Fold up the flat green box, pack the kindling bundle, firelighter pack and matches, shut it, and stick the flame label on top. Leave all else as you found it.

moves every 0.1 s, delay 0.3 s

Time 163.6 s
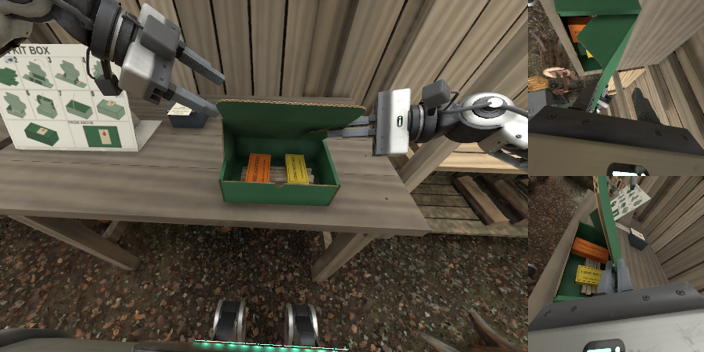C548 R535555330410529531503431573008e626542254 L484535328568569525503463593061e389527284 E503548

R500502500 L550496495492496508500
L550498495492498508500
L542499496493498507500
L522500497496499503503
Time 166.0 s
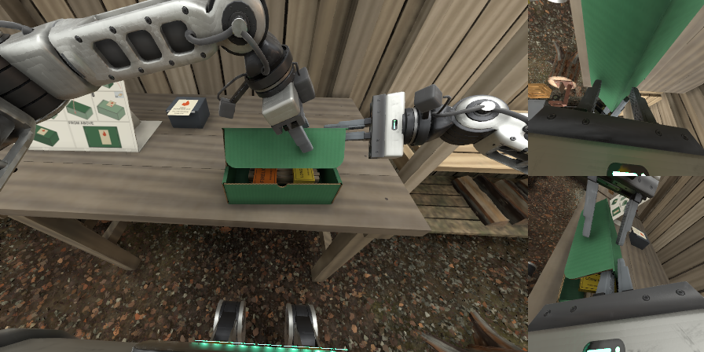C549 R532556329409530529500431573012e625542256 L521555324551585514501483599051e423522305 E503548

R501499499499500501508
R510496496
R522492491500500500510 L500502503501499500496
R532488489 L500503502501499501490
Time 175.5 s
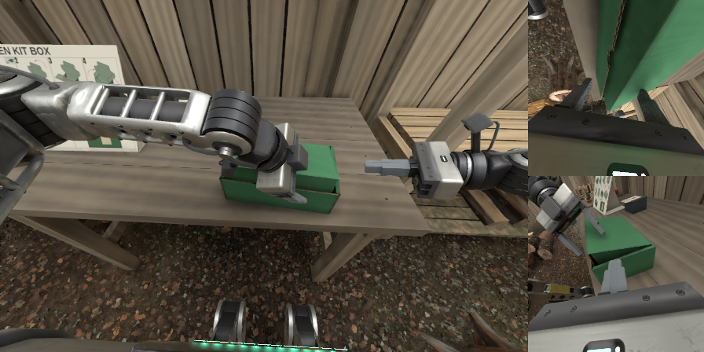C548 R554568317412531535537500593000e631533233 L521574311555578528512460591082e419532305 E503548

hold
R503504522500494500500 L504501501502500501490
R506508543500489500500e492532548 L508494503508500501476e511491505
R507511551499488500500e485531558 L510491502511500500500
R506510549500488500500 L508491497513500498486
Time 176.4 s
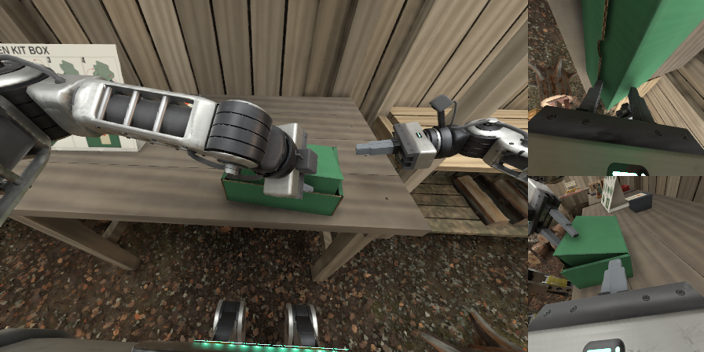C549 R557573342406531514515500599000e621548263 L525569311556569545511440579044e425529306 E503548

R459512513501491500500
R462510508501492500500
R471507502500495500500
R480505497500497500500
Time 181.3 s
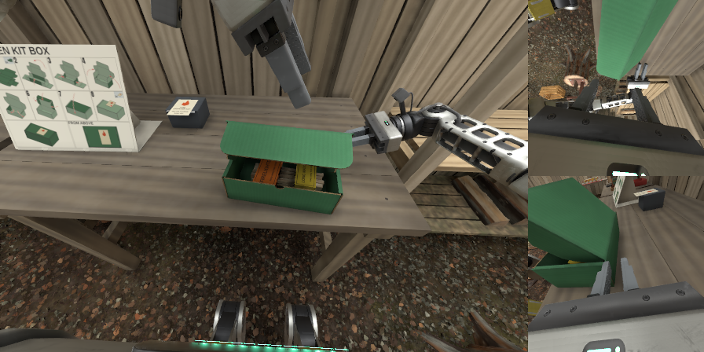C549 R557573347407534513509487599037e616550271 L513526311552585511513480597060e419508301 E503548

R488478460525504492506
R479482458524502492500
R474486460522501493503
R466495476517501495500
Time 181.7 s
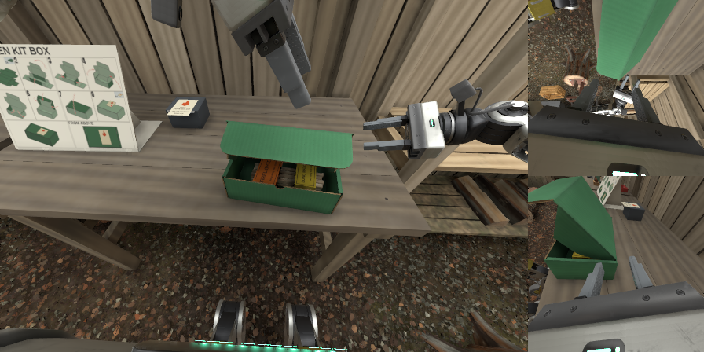C549 R558563334413535535516453587051e628540246 L513526311552585511513480597060e419508301 E503548

R462502494511501497500
R469502503506499499500
R481498503502498501496
R487495501500498502500
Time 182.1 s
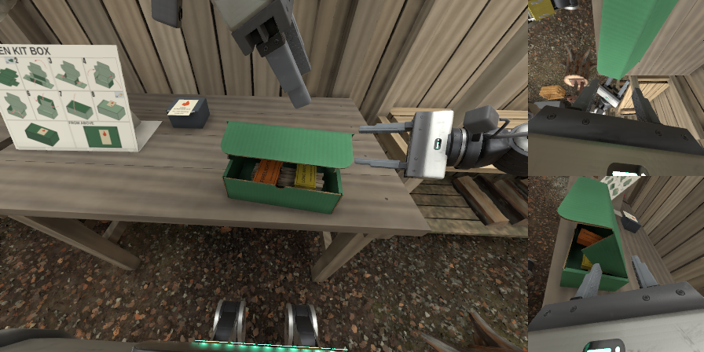C549 R543560323417531546513430570054e630536238 L513526311552585511513480597060e419508301 E503548

R489494501500498502486
R490494503500498502500
R493495505500499502486
R496496505e499498507
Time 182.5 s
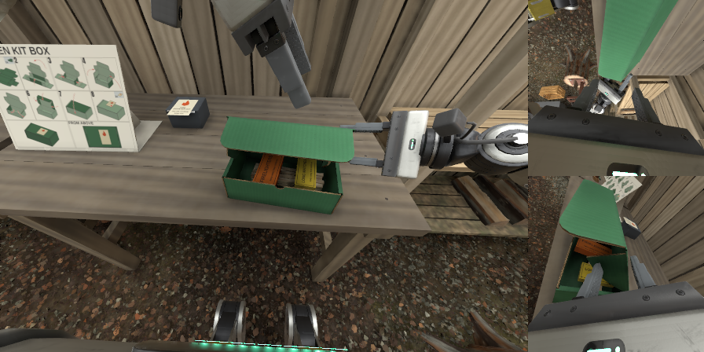C549 R537558324415529544512429570039e629539243 L513526311552585511513480597060e419508301 E503548

R498497505500500499490e500497505
R499498504500501499490
R500500502500501499492
R500500501500501500492
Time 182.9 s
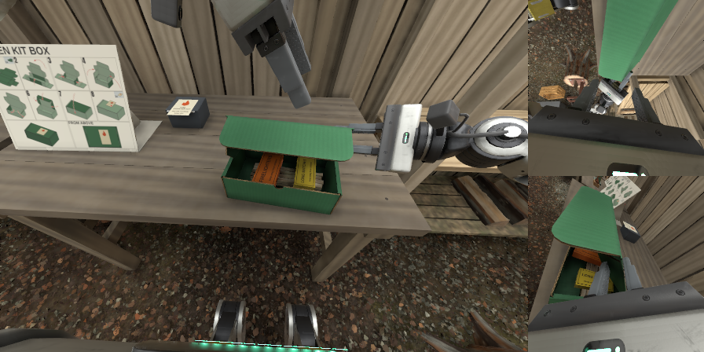C549 R535556326414528543512430570016e628539246 L513526311552585511513480597060e419508301 E503548

R500499502499500500493
R501496505493500501500
R502491511487501503500
R503487518481501504500
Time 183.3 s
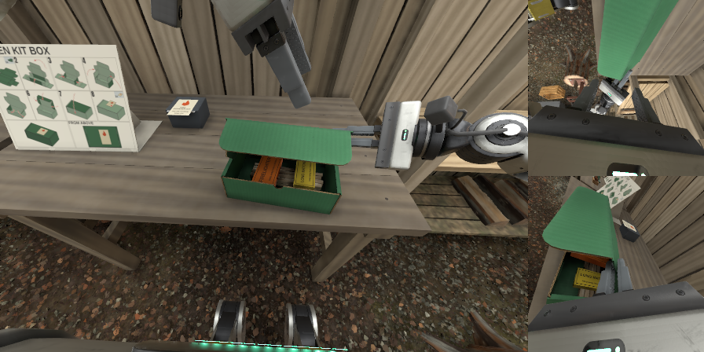C549 R535556326415529544512430571007e628539247 L513526311552585511513480597060e419508301 E503548

R504485523476500505500
R505486527473501505500
R505487529471501505500
R506491530471501506500
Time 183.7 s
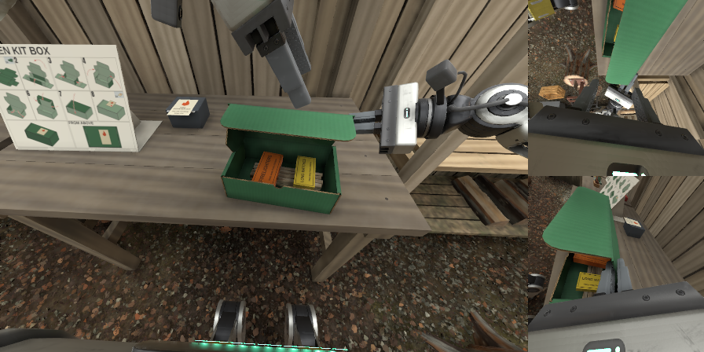C549 R537551334413536534515454588007e625540256 L513526311552585511513480597060e419508301 E503548

R506495530472501506500
R505498528474501505500
R504500524479501504500
R503501514488501502500
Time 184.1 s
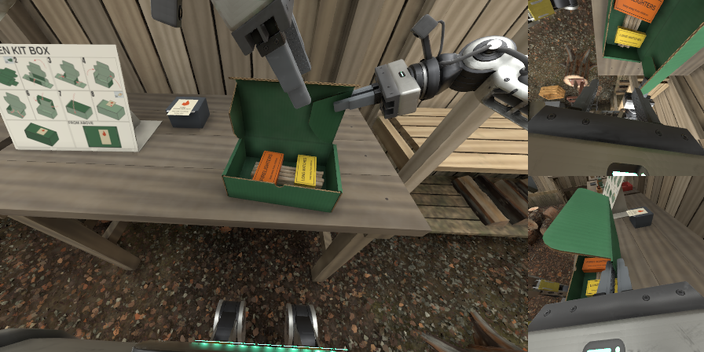C549 R539547346410541516516498599007e617539273 L513526311552585511513479597060e419508301 E503548

R501500504496501501500
hold
hold
hold
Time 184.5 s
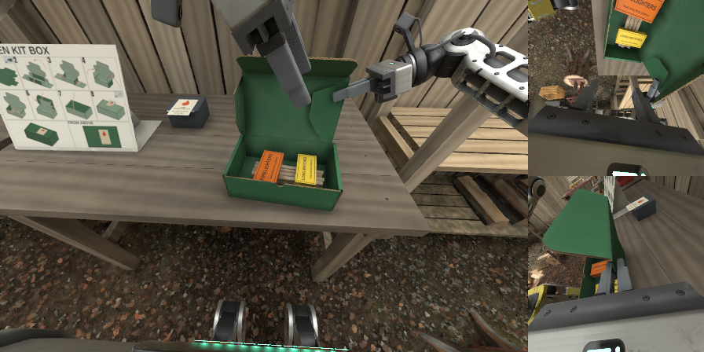C549 R540547353409540508517519597007e611538281 L513526311552585511513480597060e419508301 E503548

L500520508500499510509
L501540515500498520516
L502547518500498523500
L501546518500498522500
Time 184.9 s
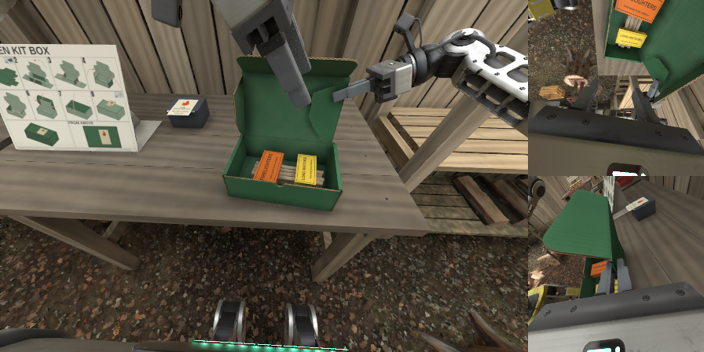C549 R540547353409540508517519597007e611538281 L514532314543590511514481597076e421508302 E503548

L501544518500500517500
L502543519499502512503
L503543520499502510500
L504543520499502509500
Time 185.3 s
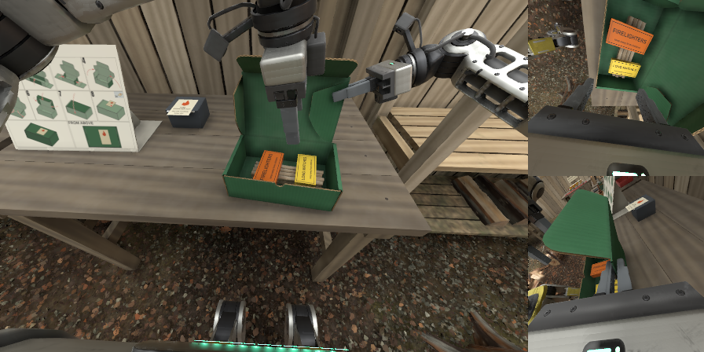C549 R540547353409540508517519597007e611539280 L514552322515598511518487597079e435509305 E503548

L503544516499501506500
L502545512500501504500e509518503
Re501496500 L501546509e507519503
L501544505500500500500
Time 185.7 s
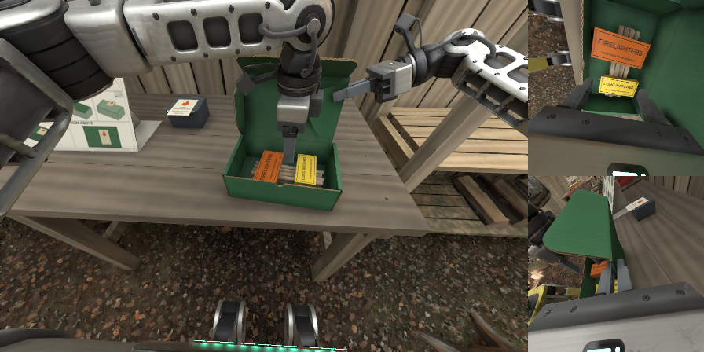C549 R540547353409540508517519597007e611539280 L515569329504600508521491597079e443517308 E503548

L501537503
L501529501
L500521500
L500514500500500500496
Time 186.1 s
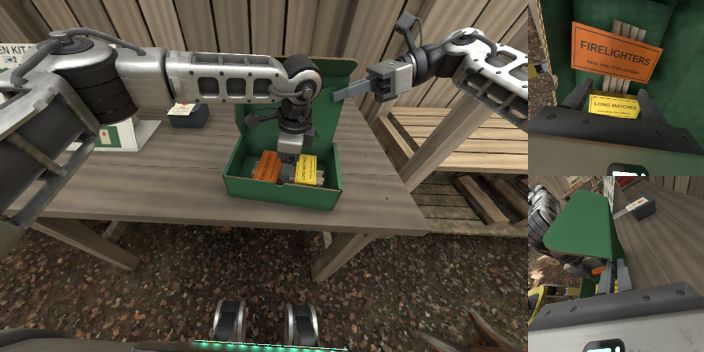C549 R540547353409540508517519597007e611537280 L516588332502600508522492597079e445526309 E503548

L500507500
L500502500500500500496
hold
L500499500500500500496
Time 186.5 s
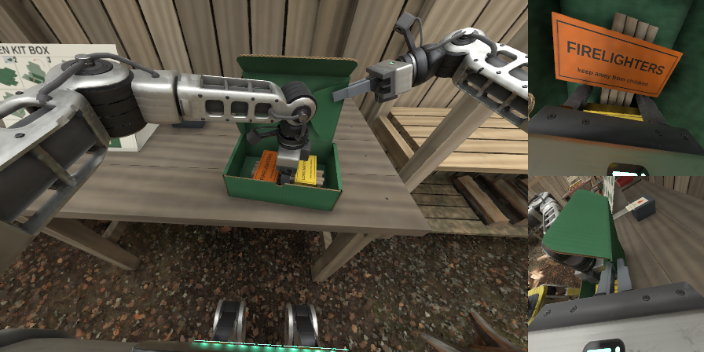C549 R540547353409540508517519597007e611537280 L516595332502600508522492597075e446529309 E503548

hold
L500500500500500500496
hold
L500500500500500500496
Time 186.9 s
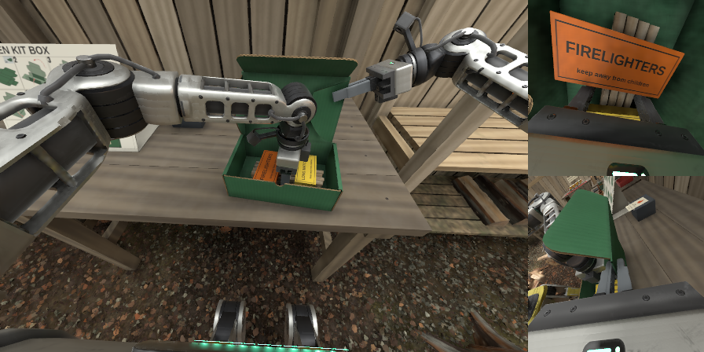C549 R540547353409540508517519597007e611537280 L516595332502600508522492597067e446529309 E503548

hold
L500500500500500500496
hold
L500500500500500500496
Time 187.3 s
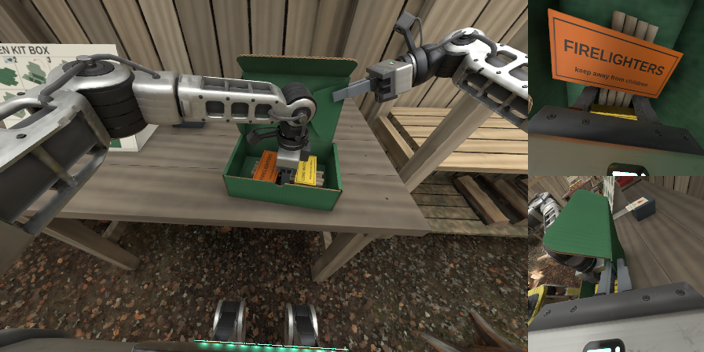C549 R540547353409540508517519597007e611537280 L516595332502600508522492597059e446529309 E503548

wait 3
L494500502500499500500
L488499503500498500500
L485499504501497500500
L487499504501497500500
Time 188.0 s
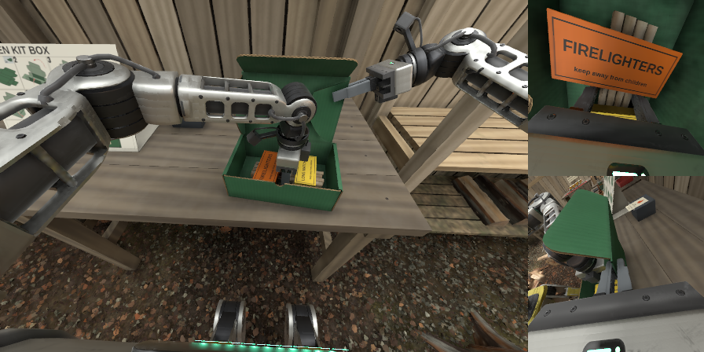C549 R540547353409540508517519597007e611537280 L515595333502600508521492597057e445529309 E503548

L492500503500498500500
L497500501500499500519
L500500500500500500500
hold
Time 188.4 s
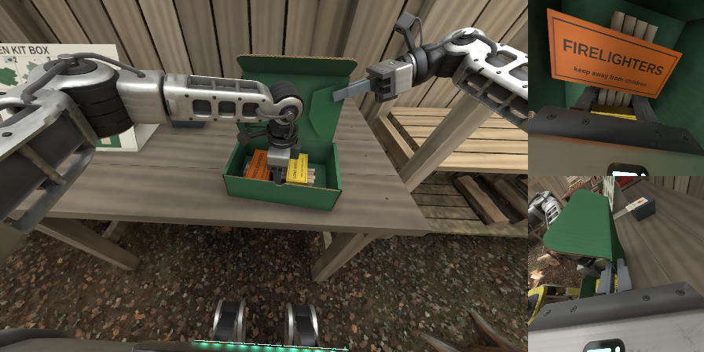C549 R540547353409540508517519597007e611537280 L510595334502600509518491598057e440529309 E503548

hold
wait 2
L499476498
L499452496
L499444492
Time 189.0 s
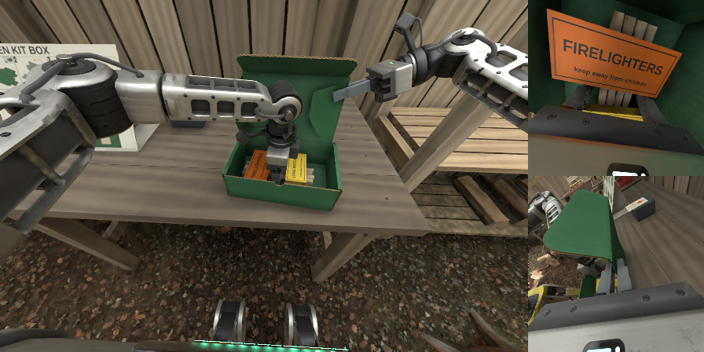C549 R540547353409540508517519597007e611537280 L510595334502600509518491598076e440529309 E503548

L498447488500500500495
L497449483501500496500
L496450479503501490497
L494451476504501487500
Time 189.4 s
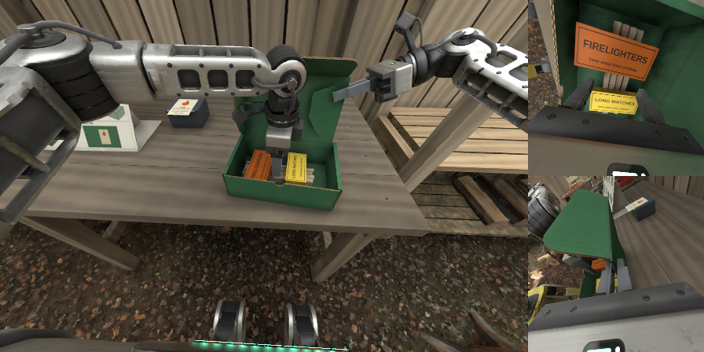C549 R540547353409540508517519597007e611537280 L509575331502600509518491598075e438518308 E503548

L493452474503501485496
L494452475502502484500e467487487
L495451477500503483500e469490486
L497449478498503482500
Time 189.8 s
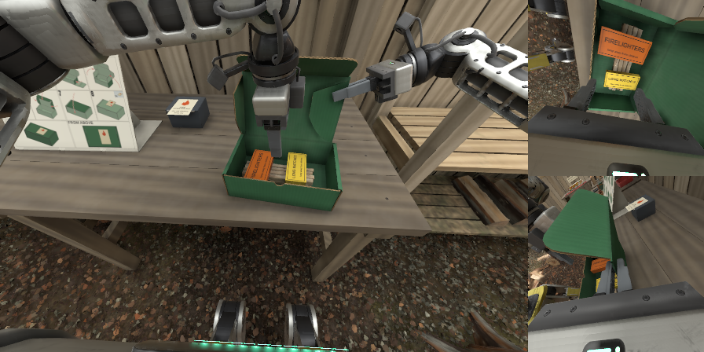C549 R540547353409540508517519597007e611537280 L507553322518597514517483597064e425510303 E503548

L497452480497503482500
L498470488498503489500
L499491496499501497497
hold
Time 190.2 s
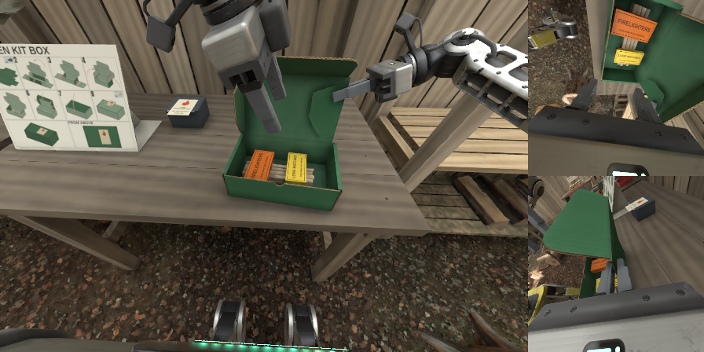C549 R540547353409540508517519597007e611537280 L505528310547588512515479597064e413507298 E503548

L500501501500500500500
L500500501
hold
hold
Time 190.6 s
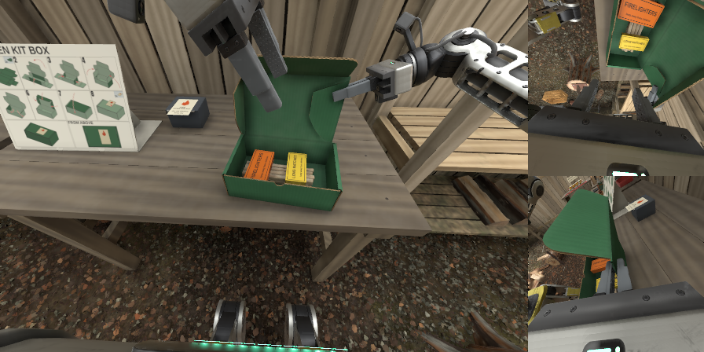C549 R540547353409540508517519597007e611537280 L505526309549586511515479597061e412507297 E503548

hold
R499499493506500499500
R498499485514500498500
R497500478520500497500 L500500499
R495502474524500496500
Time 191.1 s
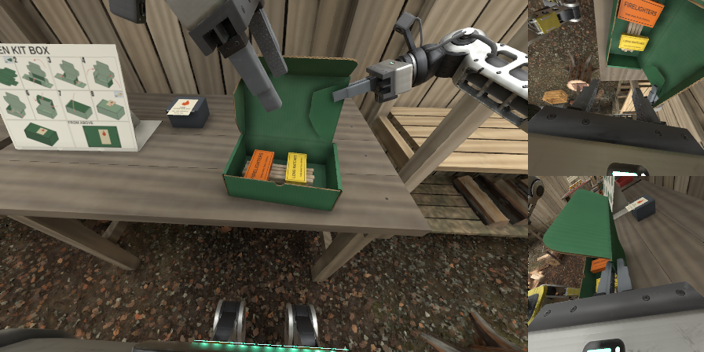C549 R540547352409540510517515597007e612537279 L505526310549586511515479597061e412507297 E503548

R495505472526500496500
R495507472527500495500
R495510473528500495500
R495513475526499496500 L503501501
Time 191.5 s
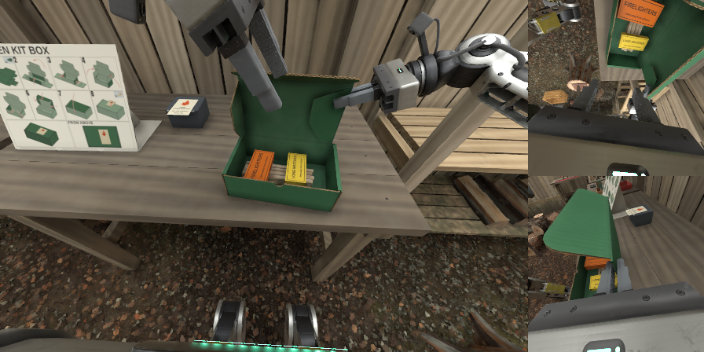C549 R538548343411540522517484597006e621539265 L505526309549586511516479597061e412507297 E503548

R497513481521499496500 L515510506498501499500
R498512486516500497500 L527519511497501498500
R499509492511500498500 L530524514497500498500
R501506496506500499500 L529525515497500499500
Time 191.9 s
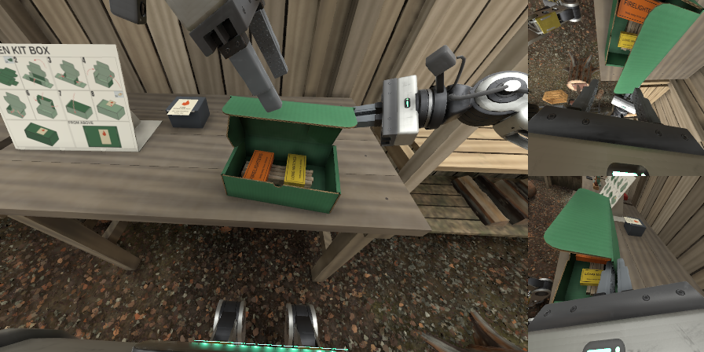C548 R536552331413533538515445583007e627540252 L506526310550586510516479597061e414508299 E503548

L527527518
R501502501 L524526517498500500500
L513516510
L504505504
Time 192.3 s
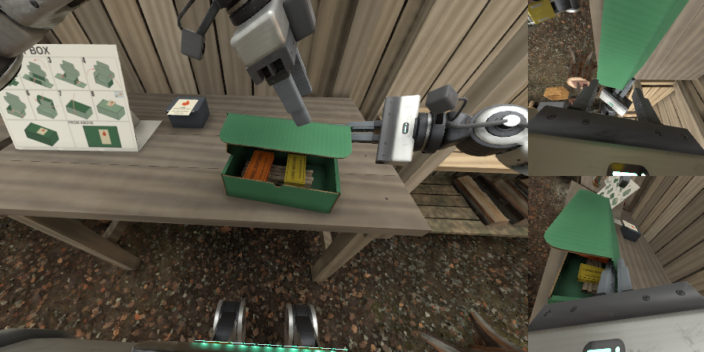C549 R536555328414529542513433573007e628540248 L519537316551586506516484597061e424514304 E503548

L500500501
hold
hold
hold
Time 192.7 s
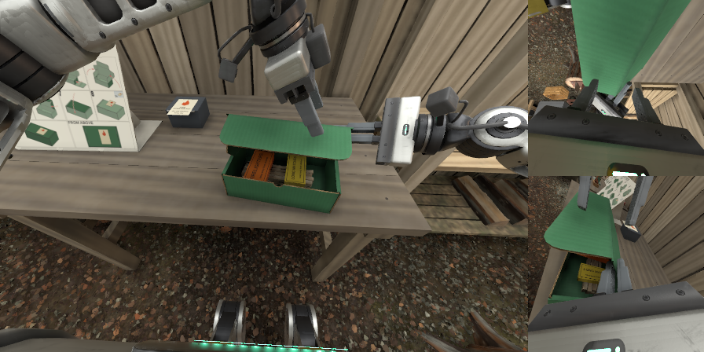C549 R536555328414529542513433573006e628540248 L524543320551586504516485598061e427516306 E503548

hold
L500499500
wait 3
L500509500500502500500
L500517499499504500500
L500518501499503500500
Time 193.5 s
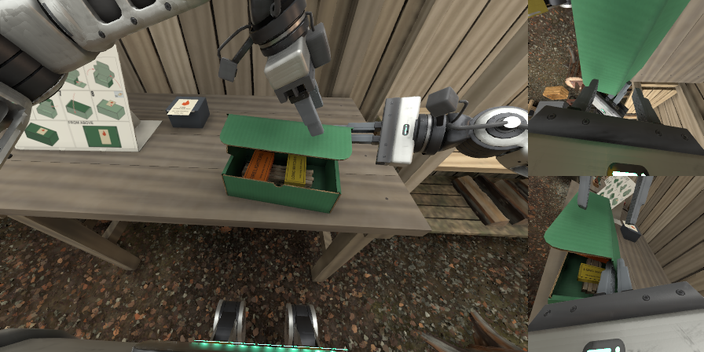C549 R536555328414529542513433573006e628540248 L524543320551586504516485598061e427516306 E503548

L501516504500501500497
L501515506
L501513507500500500490
L501511506
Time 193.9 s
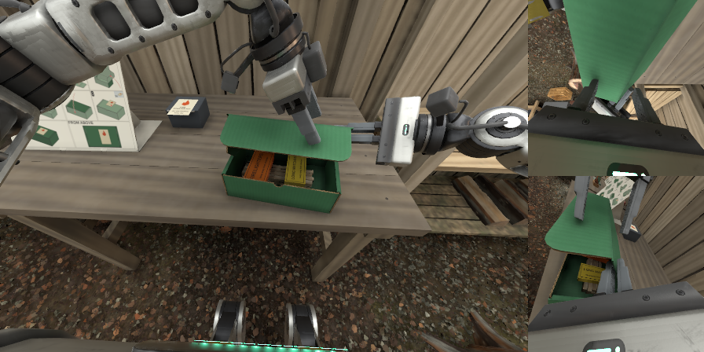C549 R536555327414529542513433573006e628540248 L524549320552586502520486597061e427520306 E503548

L501510506
L501509506
R500499501500500500519 L501507507
hold
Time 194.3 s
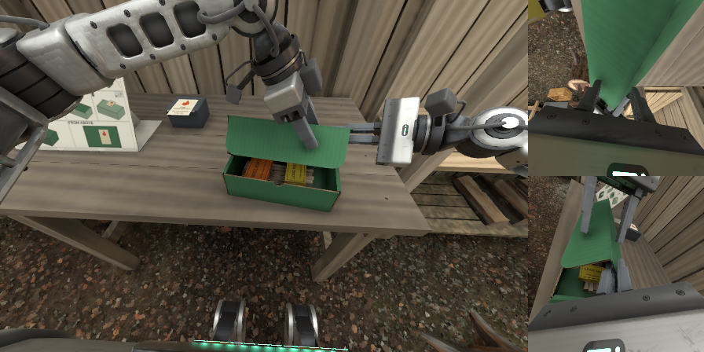C548 R536556328414530542513433573007e628540248 L524553323552585502520486597051e427522307 E503548

hold
R500500500
R502500499500500500508
R510496495
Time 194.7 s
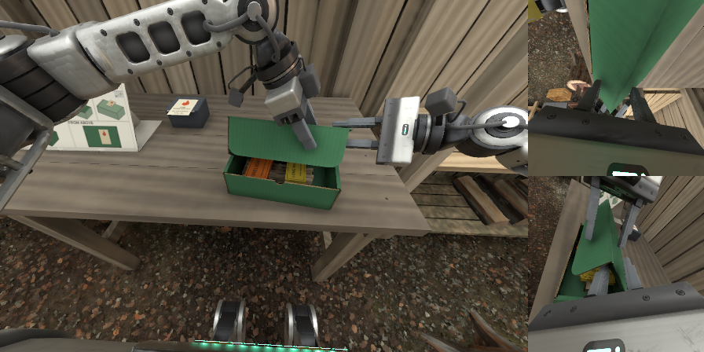C549 R536555328414530542513433573026e628540248 L525555324552585502520486597051e427523307 E503548

R521493490500500500510
R530490485
R534492487498500501486
R532507507488501503500
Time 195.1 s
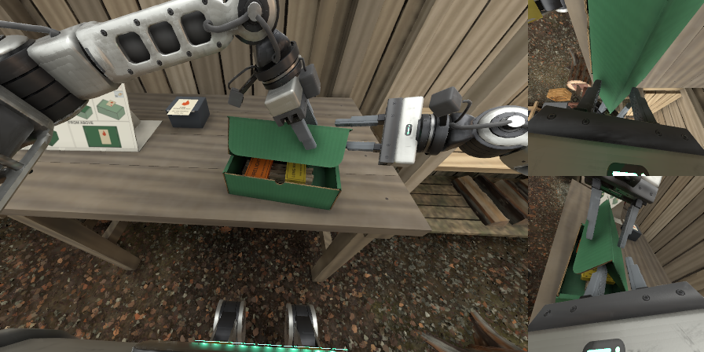C549 R539554326414530542513433573044e629538243 L525555324552585502520486597052e428523307 E503548

R529524529477501506479
R525533540472500508500e491525542
R521534541472499507492e486523549
R511533539475496505500
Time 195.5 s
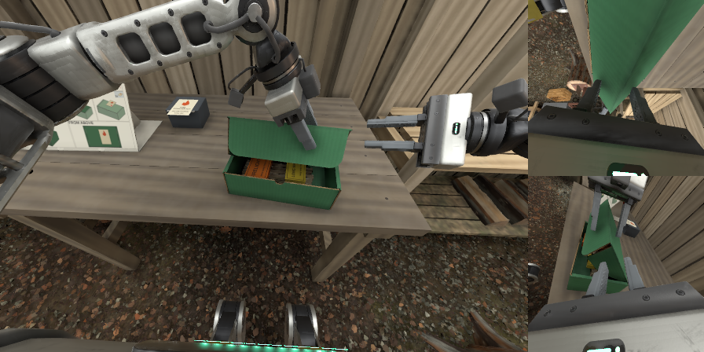C548 R553555326414532539516443581018e630537241 L525555324552586502520486597052e428523307 E503548

R501532539478494505494
R487530536482493504500
R474527532486492503500
R459521524491491501500
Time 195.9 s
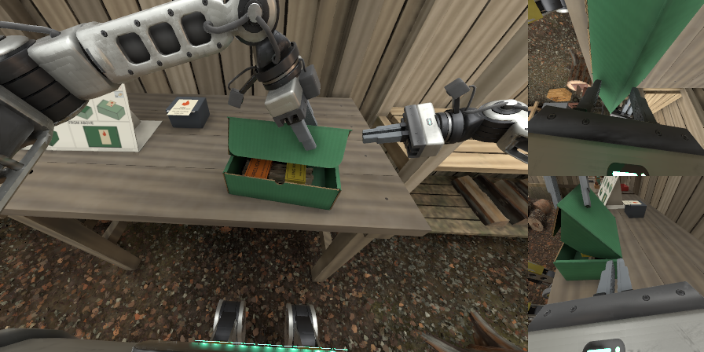C548 R560569344409536521515482597000e620548264 L524555324552586502520486597052e427523307 E503548

R449514515497492500500
R461508508500495500500
R485503503
hold
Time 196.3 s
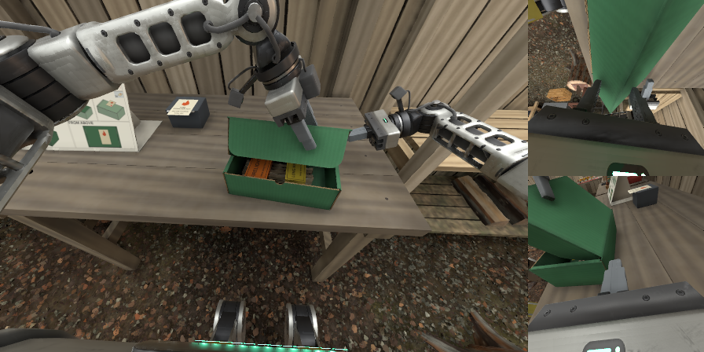C549 R546579355406534502502501600000e603553284 L525555324552586502520486597052e428523307 E503548

hold
R500500501
hold
hold
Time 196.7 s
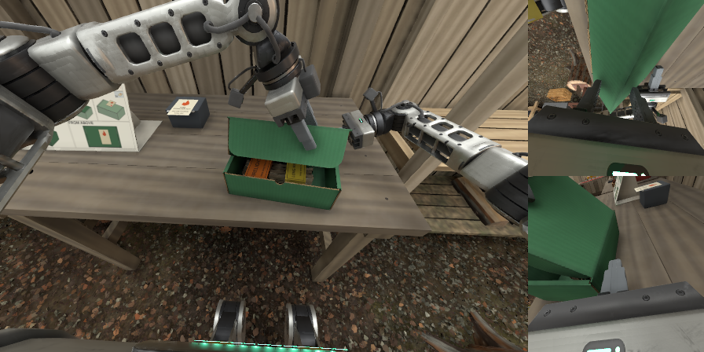C549 R539581357406534500500500600000e601554286 L525555324552586502520486597052e428523307 E503548

R497500496500499500500
R495500491 L501502501
R496500491 L502505502503499500500
R499500494 L504508502507499499500
L502510499509500498500
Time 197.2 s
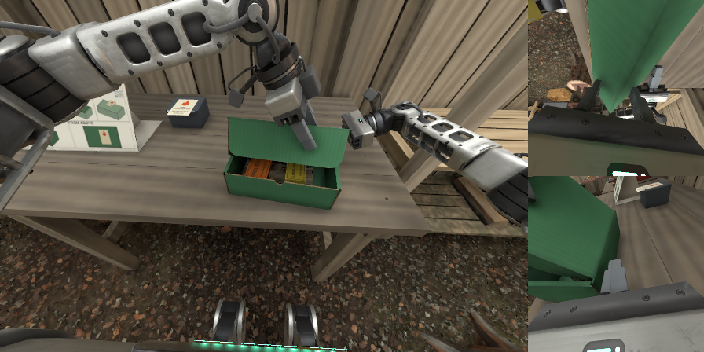C549 R538581355406534499499500600000e602554285 L525555324552586502520486597052e428523307 E503548

L501512497511500498500e492500498
L500513496512499498500e489498497
L500512496512499497500e490500497
L499511496511500498500e492503498
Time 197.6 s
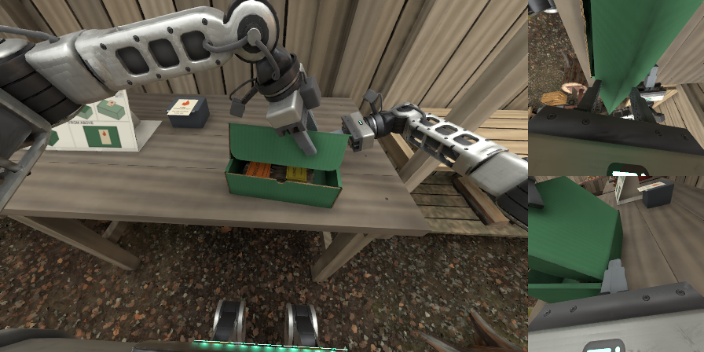C549 R538581353406534499499500600000e603554283 L525560323554583515519471594051e425524306 E503548

L499510497510500498500
L499510497509500498500
hold
L500502501
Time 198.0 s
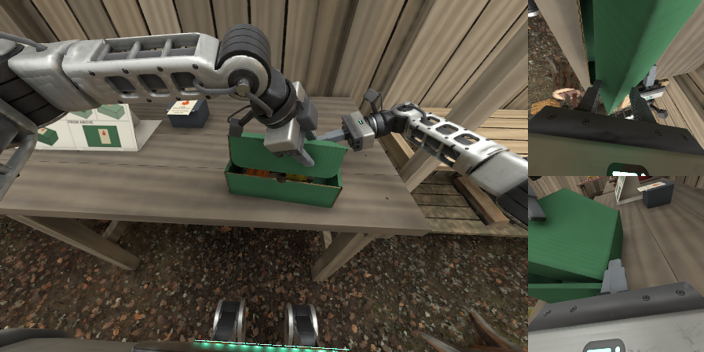C549 R538580353406534499499500600000e603554283 L525564321556579526518458589051e422524305 E503548

hold
R500500500 L500500500500500500500
hold
hold
hold
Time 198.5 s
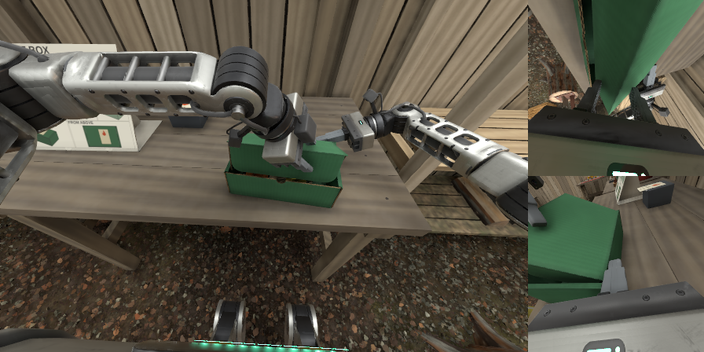C549 R538580353406534499499500600000e603554283 L525565320557577529518455587051e421525305 E503548

hold
R500501500 L500504502503499500500
L500506502506499499500
R499502499 L500505502
hold
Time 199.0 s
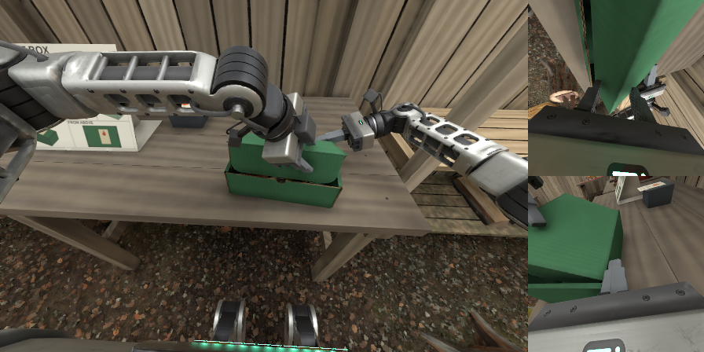C549 R538580353406534499499500600000e603554283 L525565320557577529517454587051e421525305 E503548

L500501503501500500500
hold
hold
L500505501499499500500
